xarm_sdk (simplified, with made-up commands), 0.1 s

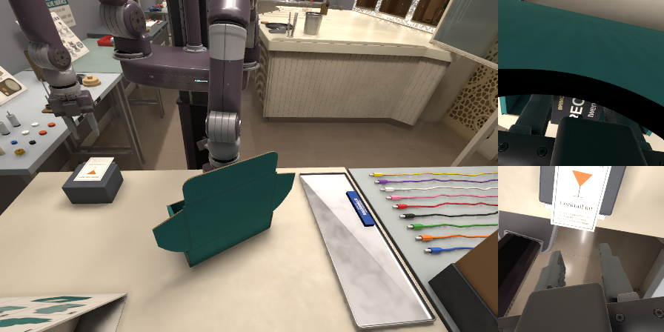R 315 -262 174, -1 0 -100, 50 -86 0, 42. L 480 196 112, 0 0 -100, 58 -81 0, 59. Base. Camera 895 264 581, -77 -2 -64, -7 100 6
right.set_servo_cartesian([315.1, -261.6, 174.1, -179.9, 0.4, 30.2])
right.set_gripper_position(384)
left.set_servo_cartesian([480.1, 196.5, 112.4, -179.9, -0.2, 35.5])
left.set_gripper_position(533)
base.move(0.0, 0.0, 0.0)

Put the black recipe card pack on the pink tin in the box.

right.set_servo_cartesian([315.3, -261.7, 173.9, -179.8, 0.5, 30.1])
left.set_servo_cartesian([480.4, 195.5, 101.6, -179.9, -0.2, 35.5])
left.set_gripper_position(443)
base.move(0.0, -0.2, 0.0)
